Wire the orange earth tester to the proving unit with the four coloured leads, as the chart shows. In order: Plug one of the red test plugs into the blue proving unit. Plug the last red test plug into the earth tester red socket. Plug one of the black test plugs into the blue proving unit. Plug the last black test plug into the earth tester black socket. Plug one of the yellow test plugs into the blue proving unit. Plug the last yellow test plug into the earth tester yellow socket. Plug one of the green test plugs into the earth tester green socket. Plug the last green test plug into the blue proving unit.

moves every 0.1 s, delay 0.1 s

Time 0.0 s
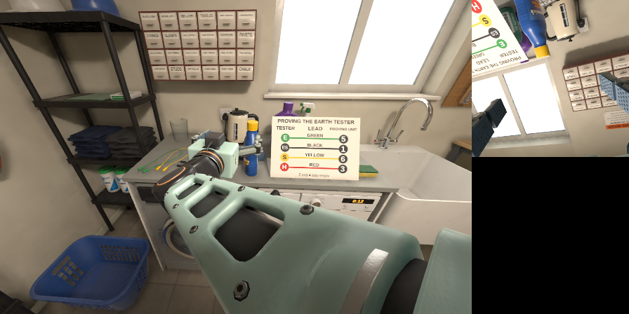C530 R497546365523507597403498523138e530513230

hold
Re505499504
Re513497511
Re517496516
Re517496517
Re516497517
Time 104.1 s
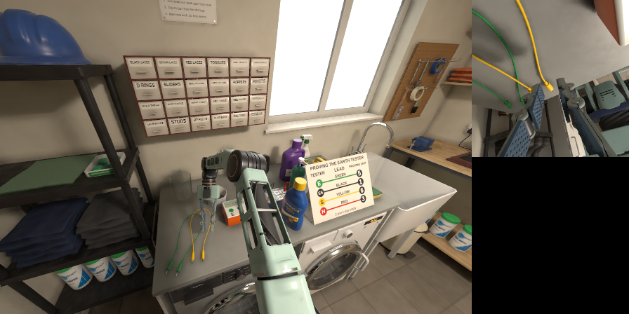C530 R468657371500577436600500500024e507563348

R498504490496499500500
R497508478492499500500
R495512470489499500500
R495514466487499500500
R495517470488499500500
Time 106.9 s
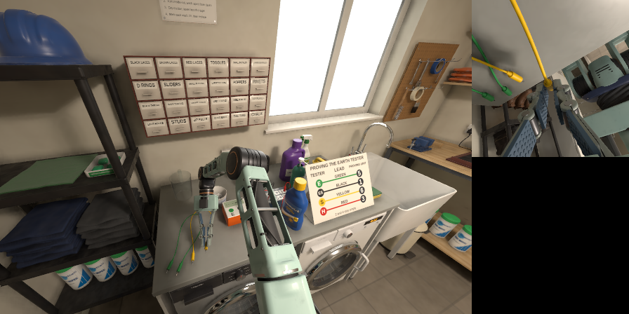C530 R470655355505569428599487495011e507558346

R527472519513508491500
R529473521513508491500
R530475522513508491500
R532476524513509491500
R533478525513509491500
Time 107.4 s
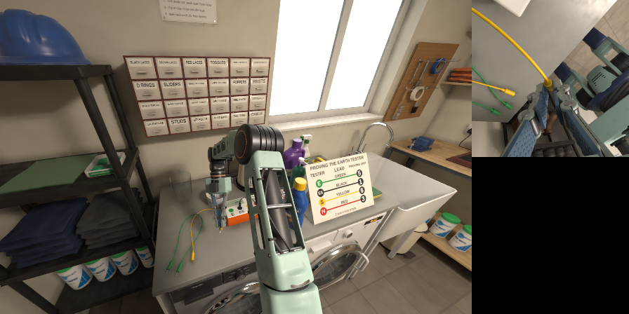C530 R485640366507584446593475474011e513538334

R534479525512509491500
R535480526513509491500e508486487
R537481527513509491500e508488488
R538483527513509491500e506490490
R538484529513509491500
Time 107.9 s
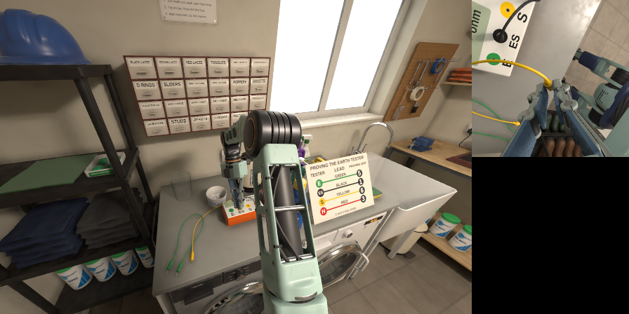C530 R504628380514593466582470451011e517529327

R538486528513509491500
R540487530513509491500
R540489530513509491500
R542492531513509490500
R542494531514509491500
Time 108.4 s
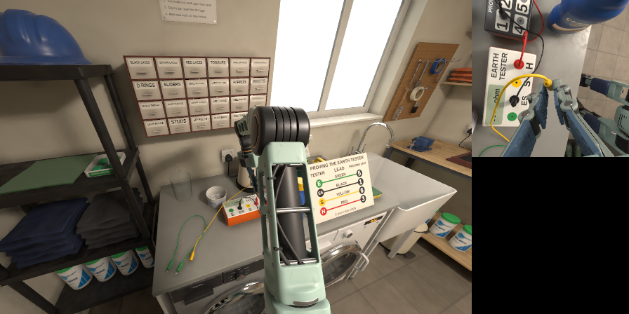C530 R526621397525596486566472431011e519527324

R543496531514509491500
R544498530514509490500
R543502530513509490500
R542507529513509490500
R541513527513508490500e502512512
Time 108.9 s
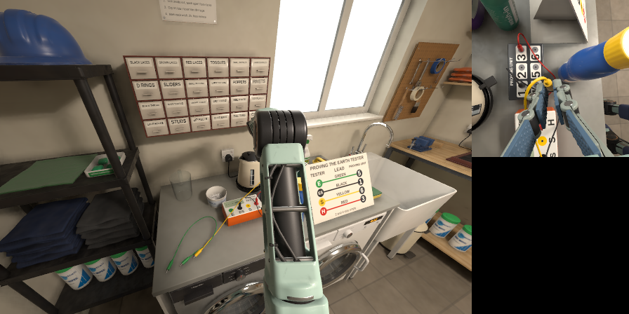C530 R549619414540591503548481414011e520530328

R537520522513508490500
R534528518512508490500
R523538512510506493500
R511544505508504496500
R503540501506503498500
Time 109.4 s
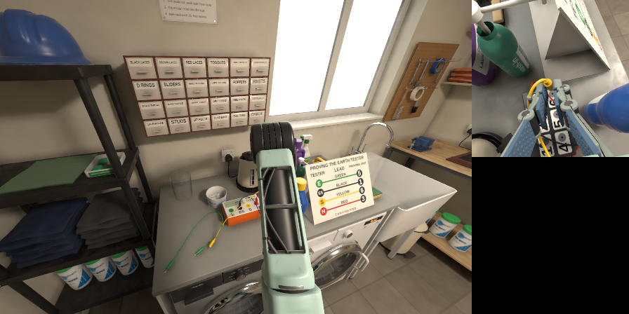C530 R569632425556581514532494405011e519539336

R500531500504502500500
R499518500
R500506499
hold
hold
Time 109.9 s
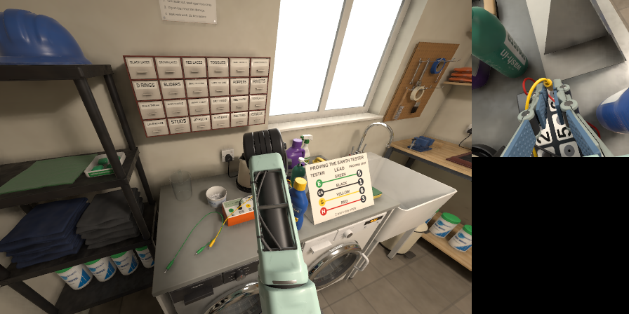C530 R570645425558580517529500404011e516544339

hold
hold
hold
R500506499
R500512499
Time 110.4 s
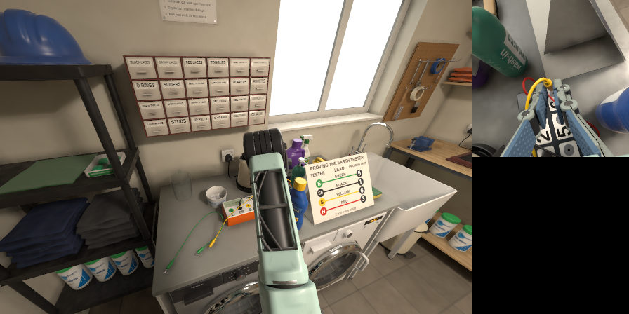C530 R569645425558580517529500404011e516544339

R498514500
R495511501
R490507500
R488503500
R493499500
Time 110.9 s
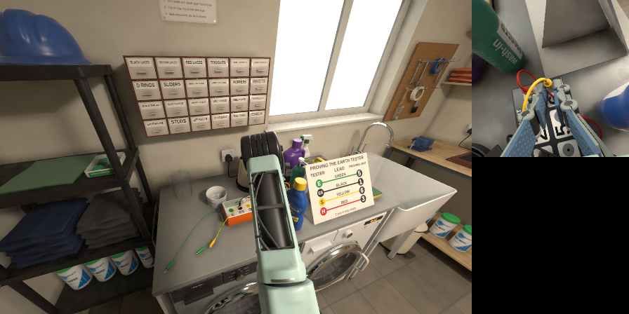C530 R567651425558580517529500404011e514547341

R501497500
R508496500
R511497500
R508498500
hold
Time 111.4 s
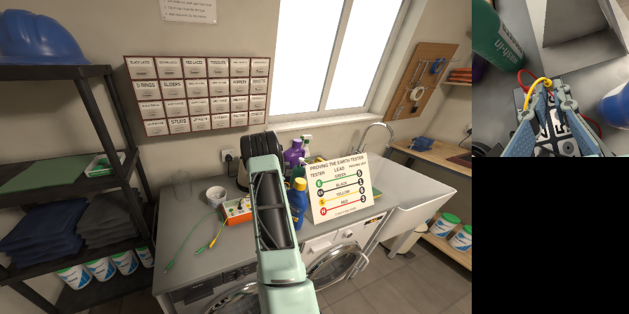C530 R568649425558580517529500404011e515546341

hold
hold
hold
hold
R499502500
R498504501
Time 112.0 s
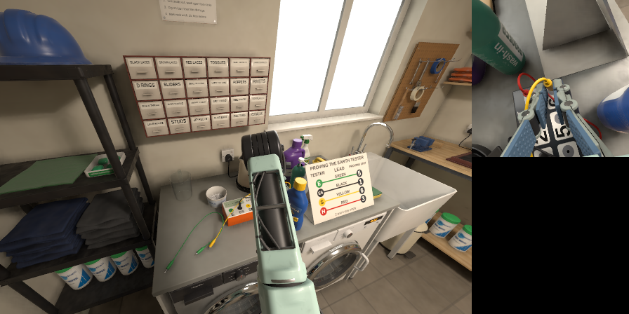C530 R569649425558580517529500404011e515546341

R499505501
R500504500
R501503500
R502502501
R501503501
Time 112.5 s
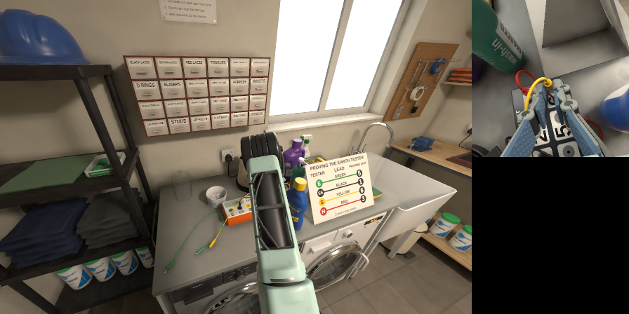C530 R569651425558580517529500404011e515547341

R500504500
R500506500
R500507500e503502501
R499509500
R499509500
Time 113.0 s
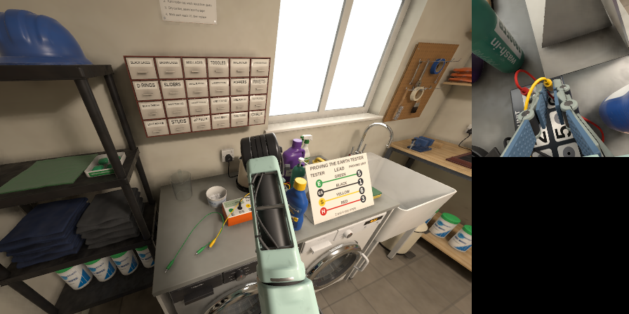C530 R569653426558579518529500404011e515548342

R499509500
R499511500
R499512500
R499513500
R498511500
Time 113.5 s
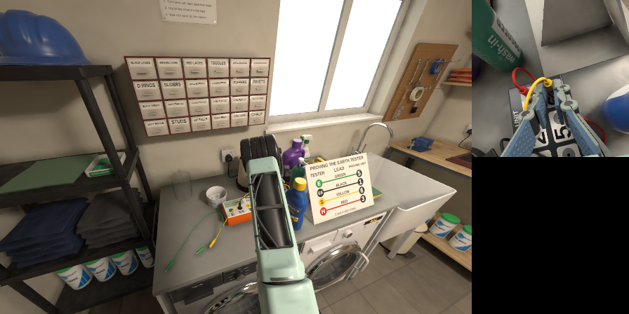C530 R569654426559579518528500404011e515549343

R498513500
R498515500
R500501501499500501500
hold
hold
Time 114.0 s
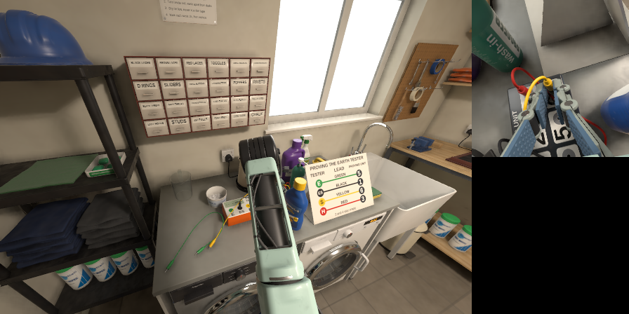C530 R569655426559578518528500404011e514550343

hold
hold
hold
R499499500500499501500
hold
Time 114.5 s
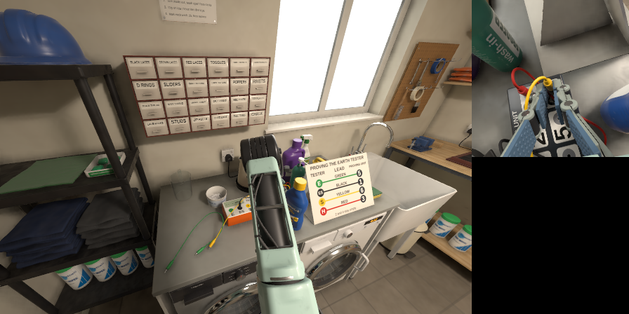C530 R569655426559579517528500404011e515550343

hold
hold
hold
R499499500500500500513
hold
hold
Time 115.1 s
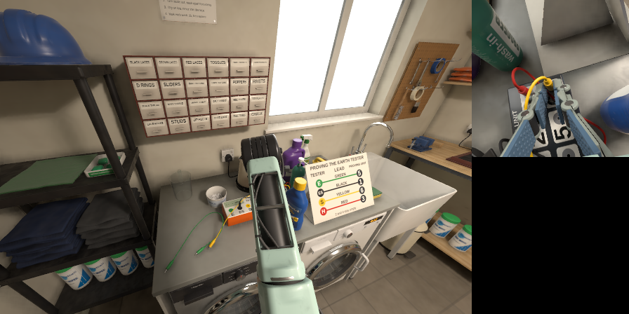C530 R569655426558580517529500404016e515549342

hold
R500500499
R499499499
R495492499500500501500
R488481496
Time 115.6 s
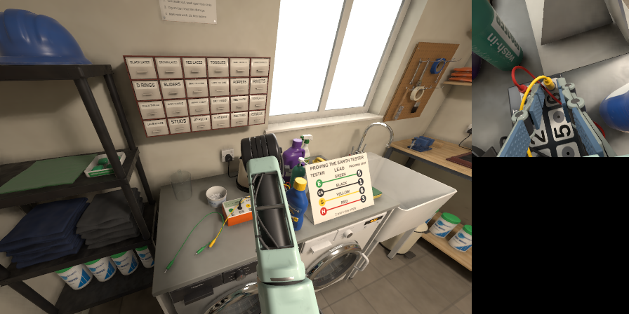C530 R568654425558580517529500404024e515549342

R481470494498499501500
R475461492497498502500
R473458491496497504500
R472458489494494508500
R470462486492492511500
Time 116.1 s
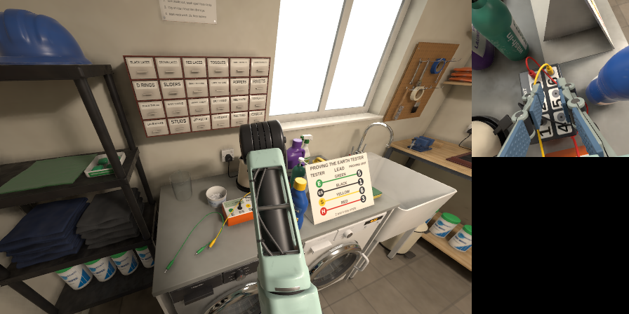C530 R556635421553583517534497406024e514537334

R468468483491491512500
R462475480491491513500
R459484477491492513500
R457491475490491514500
R456498473489491514500
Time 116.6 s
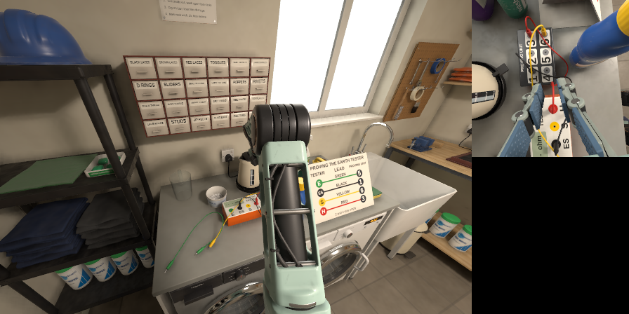C530 R536621410530595510550493414024e519525322

R457505473490492513500e508496495
R457510473490492513500
R458514473489491514500
R460518475489491513500
R461522475489490513500
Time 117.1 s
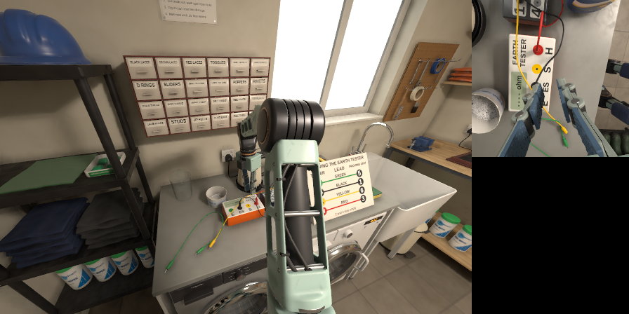C530 R512625396505600494566492425024e522523319

R464525476490491513500
R465527478490491513500
R467529480490491512500
R468532481490491512500
R470533482490491512500
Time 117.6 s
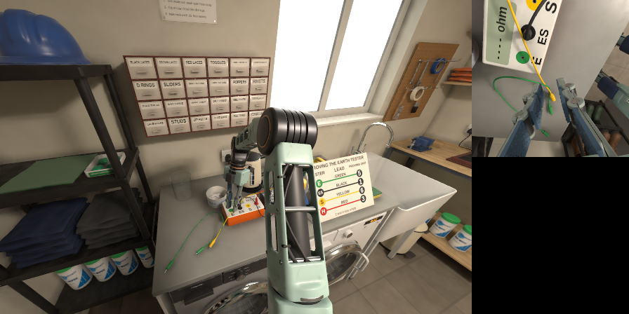C530 R493640383486596474580496440024e523529326

R475529485491492510500
R480525489493494508500
R487516493496496506500
R495506497
hold
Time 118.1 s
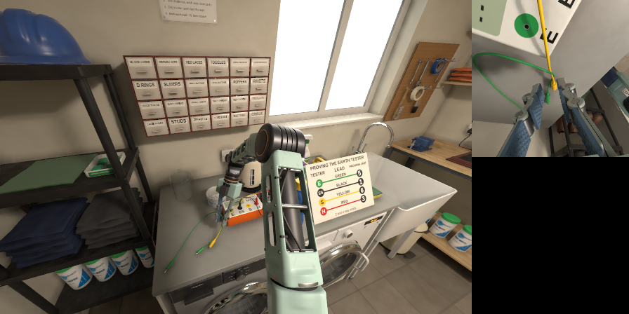C530 R482652377476588460587501450024e524541337

R500500500500500500500
hold
hold
R494507488499503500497
R487516475499507500500
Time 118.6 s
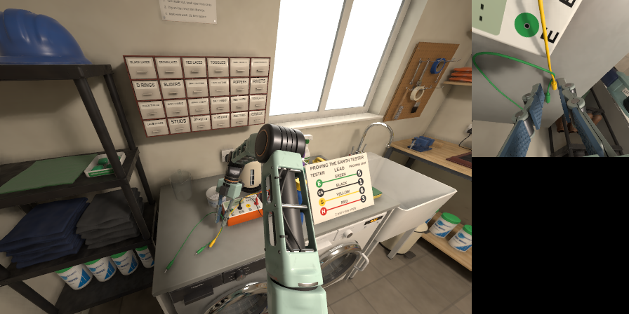C530 R482652376476588460586501450024e524541337

R483523467499508500500
R483525469499507500500e501498498
R488523479499505500500e502503503
R494519488e500505504
R497510495500501501500e499503503
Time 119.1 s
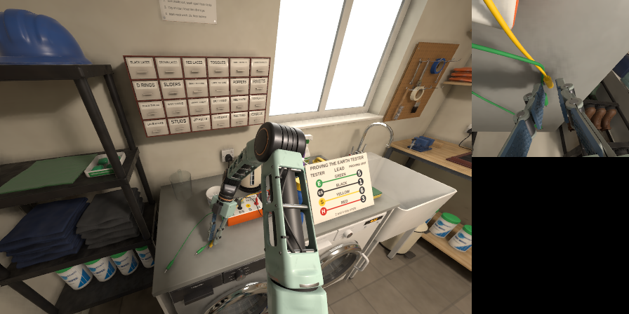C530 R475665362471588461580499440021e524540336

Re500501501
hold
hold
hold
hold
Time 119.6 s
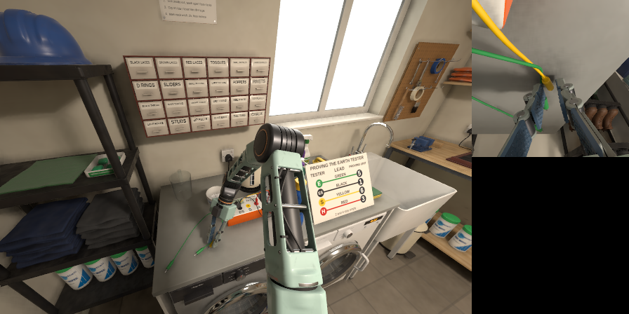C530 R474667361471587461580500439021e524541337

R500501500500500500479
hold
hold
hold
hold
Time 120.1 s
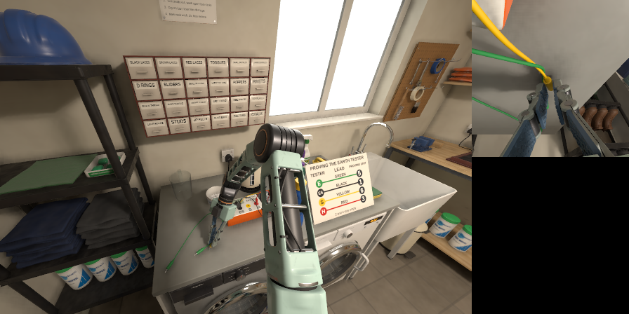C530 R474667361471587461580500439011e524541337

hold
hold
hold
hold
hold
R504485497503499500500
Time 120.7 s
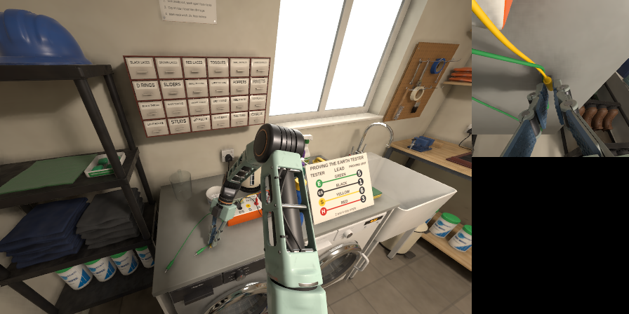C530 R474667361471587461580500439011e524541337

R508470494507497499500
R510471494511495498500
R511481497514493497500
R513489500516492496500
R515492500516492496500
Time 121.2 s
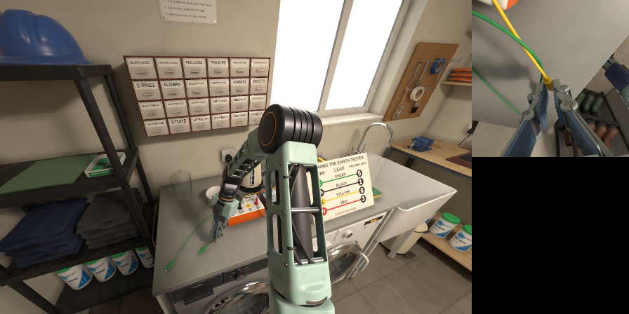C530 R479656359476594477584509447011e524527324

R518494500516492495500
R522495502516492494500
R525495503516492494500
R528494503516492494500
R532491505515493494500
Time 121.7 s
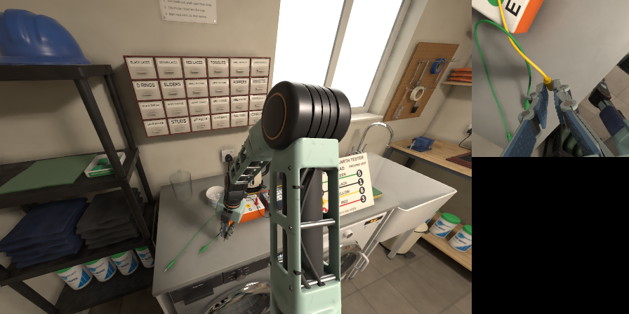C530 R491653360486599504592514465011e523516308

R535487507515493494500
R536483511516492494500
R536479514516491494500
R532476518515490495500
R528474523515490495500
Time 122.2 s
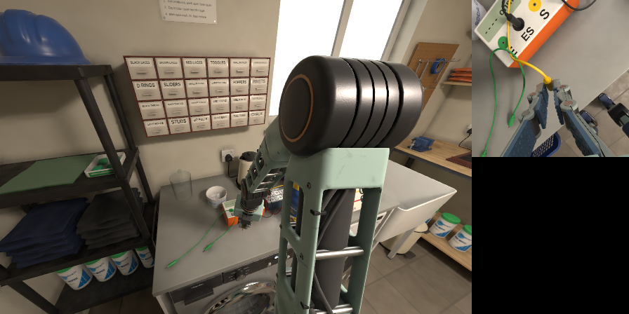C530 R510644366493594533598512484011e525509292

R522479526514490496500
R516485530515490496500
R511497532516490496500
R506507534516490496500
R499516538515492497500
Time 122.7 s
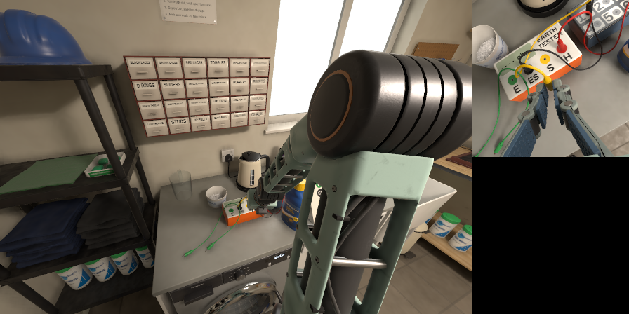C530 R519637382491582556600506507011e532509289

R495522540513494497500
R492520535509496497500
R492513526505498498500
R494506513
R498502504
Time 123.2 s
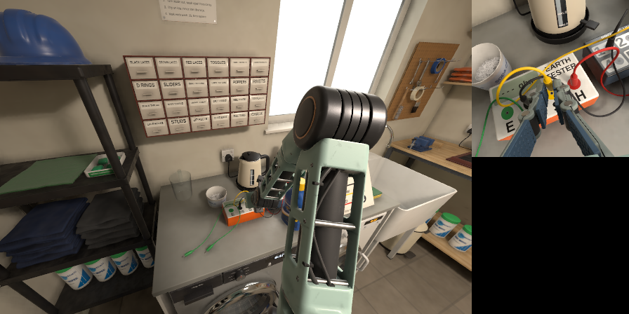C530 R516645400489572568599500516011e535518310

hold
hold
hold
R499501500
R499502500
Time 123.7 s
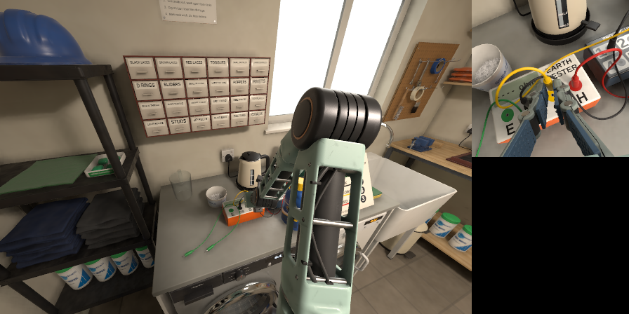C530 R516645400489572569599500516011e535519311

R499503499
R499504499
R499504499
R499504498
R499504498
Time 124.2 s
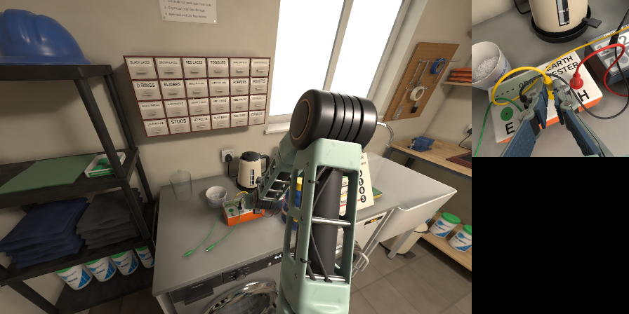C530 R515647400489572569599500516011e535519312

R499503499
R500503500
R500503500
R500503500
R500503500
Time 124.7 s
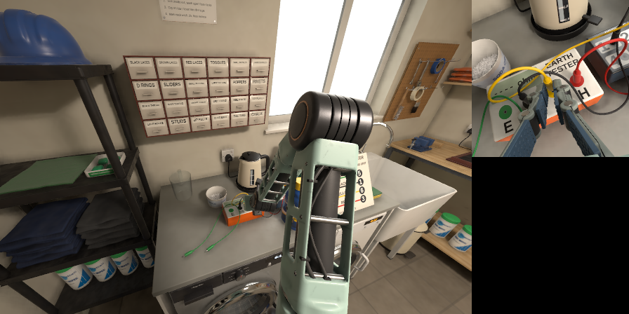C530 R515649399489572569599500516011e535520314

R500503500
R500503500
R500503500
R500504500
R500505500
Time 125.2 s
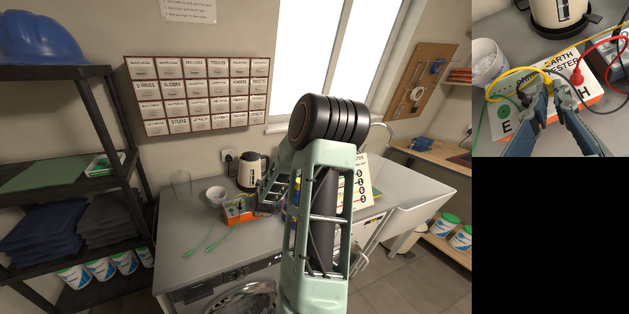C530 R515650399489572569599500516011e535521315

R500505500
R500506500
hold
R500500500
hold
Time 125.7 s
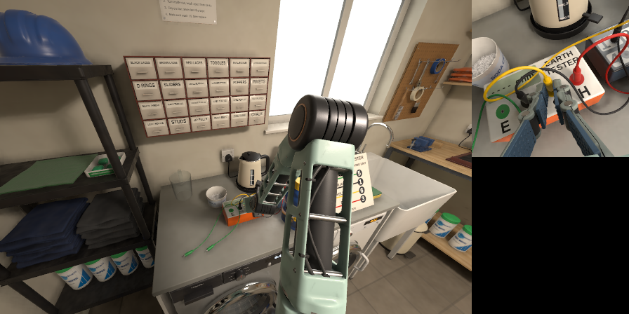C530 R515651400489571569599500516011e535522316

hold
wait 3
R500501500
R500503500
R500506499
R500508499
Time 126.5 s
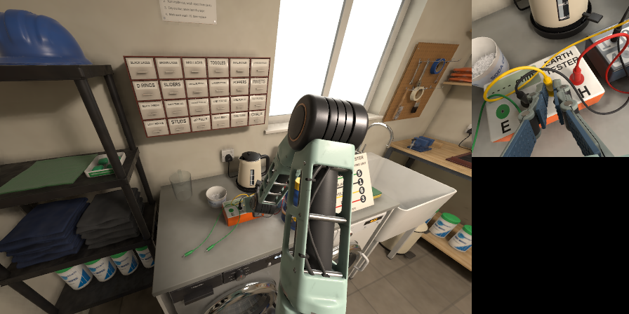C530 R515651400489571569599500516011e535522316

R500510499
R500511499
R500512499
R500513499
R500515498
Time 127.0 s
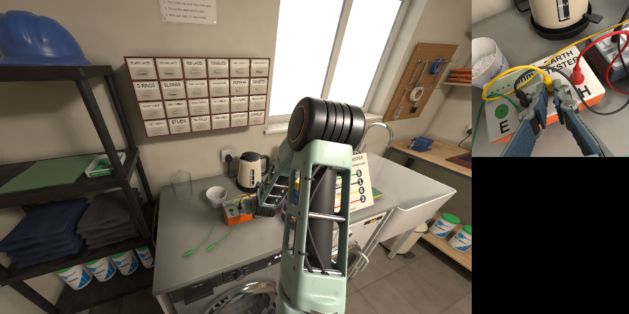C530 R515652400489570571599500516011e536523318

R500500501498500500500
R500498501
hold
hold
hold
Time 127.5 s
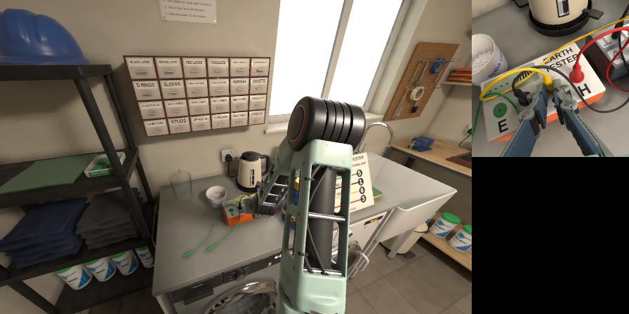C530 R515653399489572569599500516011e536523317

hold
R499496500500500500500
R499496500
R500496500
R500497500501500500500
hold
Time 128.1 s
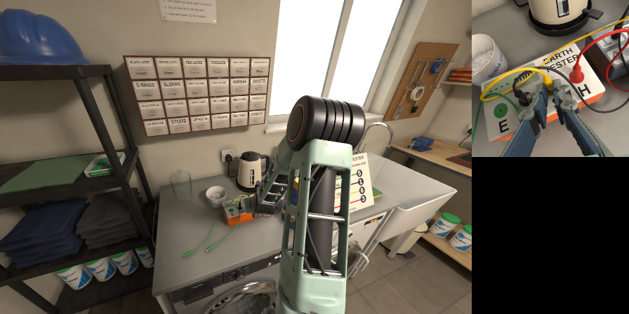C530 R515652399489573568599500516011e535522316

hold
R500500500500500500500
hold
hold
hold
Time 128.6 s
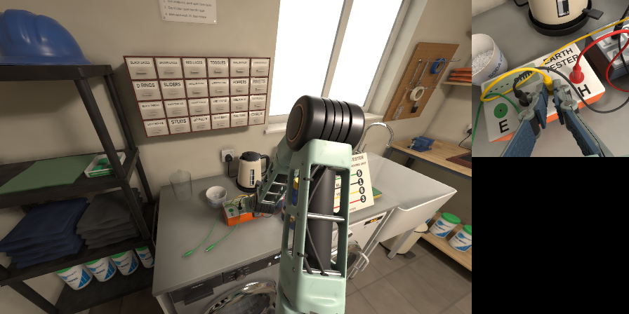C530 R515652399490573568599500516011e535522316

R500500500500500500500
hold
hold
hold
R500500500500500500513
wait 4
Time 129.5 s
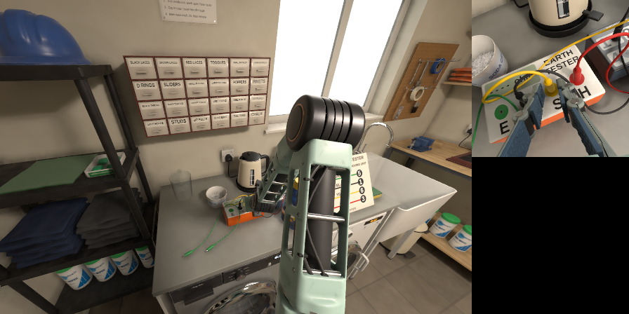C530 R515652400490573568599500516024e535522316

hold
hold
hold
R500497499501500500494
R500494499
R500495500501500500500
